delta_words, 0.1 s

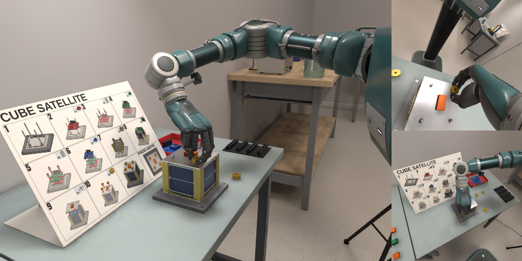R 0 296 703, 0 100 0, 70 1 -71, 17, tips 14 31 124, 23 63 125, 6 62 125, -10 41 58, -21 40 53. Base. Camera 420, 0 31 95, 100 1 0

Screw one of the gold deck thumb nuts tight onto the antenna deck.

R away 1 tipnear 1 cw 30 close 15t502512497i500496499m501494497r499501499l500500500 B500500500
